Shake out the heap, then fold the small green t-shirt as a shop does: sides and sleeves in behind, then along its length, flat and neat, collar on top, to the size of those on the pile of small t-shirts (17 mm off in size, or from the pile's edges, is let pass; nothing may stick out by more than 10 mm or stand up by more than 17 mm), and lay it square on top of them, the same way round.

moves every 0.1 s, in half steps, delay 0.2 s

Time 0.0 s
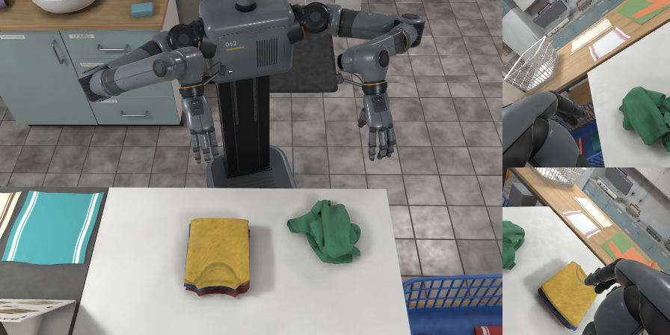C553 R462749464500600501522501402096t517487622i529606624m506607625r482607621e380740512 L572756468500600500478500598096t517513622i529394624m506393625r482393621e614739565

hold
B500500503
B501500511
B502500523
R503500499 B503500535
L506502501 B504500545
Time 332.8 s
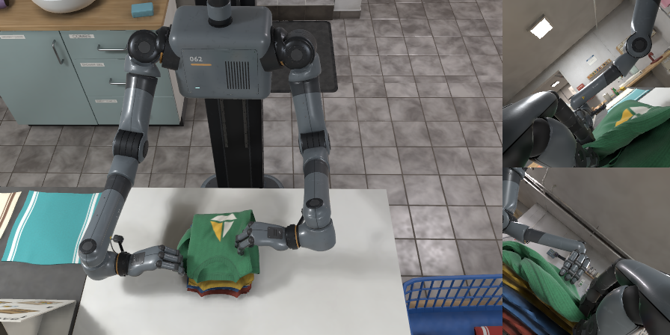C553 R442801396579561499561421499000t515532624i524545615m506543611r487556621e402771477 L485793409436577500577564499000t516464625i524448625m506449625r487452621e539786491

R487500500
R487502502
R487500502
R487500500
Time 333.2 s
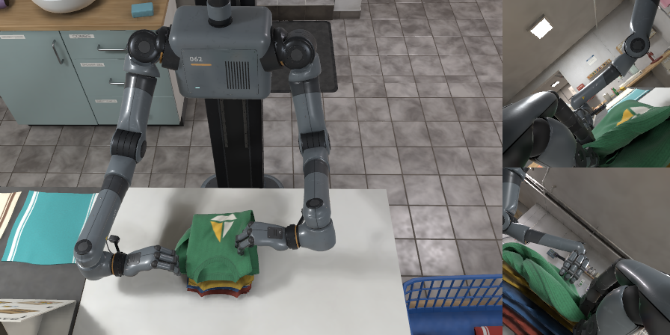C553 R439801396579561499561421500000t515532624i524545615m506543611r487556621e400769477 L485793409436577500577564499000t516464625i524448625m506449625r487452621e539786491

R487500500
R488500501
R491500500
R493500501
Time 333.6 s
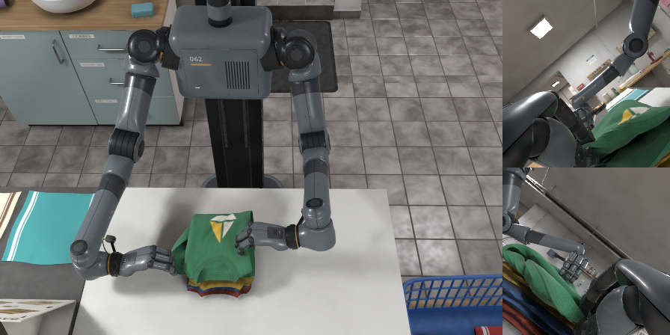C553 R436801396579561499561421500000t515532624i524545615m506543611r487556621e399768476 L485793409436577500577564499000t516464625i524448625m506449625r487452621e539786491

hold
hold
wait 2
L500504500
L500508500501500503500
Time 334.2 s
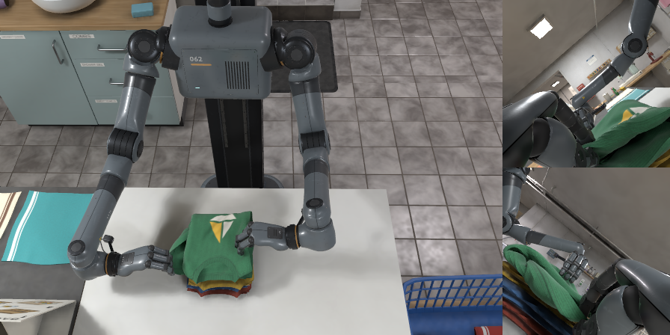C553 R435801396579561499561421499000t515532624i524545615m506543611r487556621e399768476 L485793409436577500577564499000t516464625i524448625m506449625r487452621e539786491

L501510498
L501510498500500504500
L501510498
R500500500 L501510498501500503500i498526487
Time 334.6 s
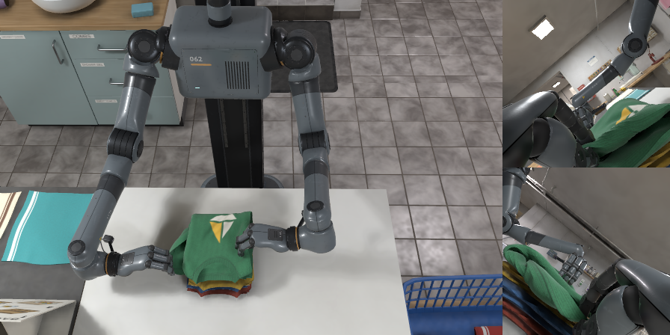C553 R435801396579561499561421500000t515532624i524545615m506543611r487556621e399768476 L485795408435576501576565499000t516464625i524448625m506449625r487452621e539786491

hold
hold
hold
hold
